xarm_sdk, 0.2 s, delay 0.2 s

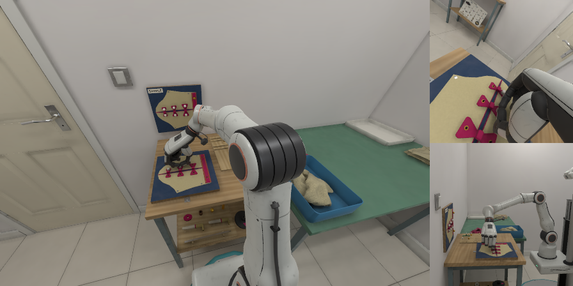R 563 187 27, 1 0 -100, 2 100 0, 0, tips 24 55 151, 27 74 152, 9 62 100, -14 58 88, -30 57 80. Base. Head -14 37. Camera 23 135 553, 78 -19 -59, -24 -97 0
arm.set_servo_cartesian([562.5, 186.6, 27.4, 179.7, 0.4, 178.7])
arm.set_gripper_position(0)
arm.move_thumb(24.2, 55.0, 151.1)
arm.move_index(27.3, 73.6, 152.4)
arm.move_middle(9.3, 61.6, 99.5)
arm.move_ring(-14.1, 57.8, 88.1)
arm.move_little(-30.4, 56.6, 79.7)
base.move(0.0, 0.0, 0.0)
head.move(-13.6, 36.6)

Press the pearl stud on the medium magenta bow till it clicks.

arm.set_servo_cartesian([562.9, 186.0, 26.4, 180.2, 0.3, 178.7])
arm.set_gripper_position(1)
arm.move_thumb(24.9, 60.8, 152.5)
arm.move_index(27.0, 70.5, 154.5)
arm.move_middle(9.2, 61.8, 99.9)
arm.move_ring(-14.2, 57.8, 88.3)
arm.move_little(-29.6, 56.7, 80.3)
base.move(0.0, 0.1, 0.0)
